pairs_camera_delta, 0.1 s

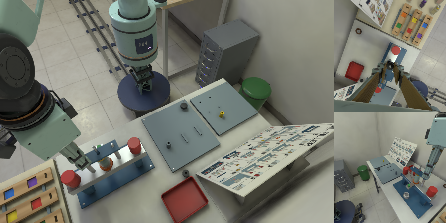R -243 130 534, 0 56 83, -74 -56 38, 25. Base. Camera 764, 0 -56 -83

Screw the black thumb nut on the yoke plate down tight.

position x=+0 y=-1 z=+0 rotation rx=+0.0 ry=+11.5 rz=+16.4 grip=-9 | base forward=+0 left=+0 turn_left=+0.0
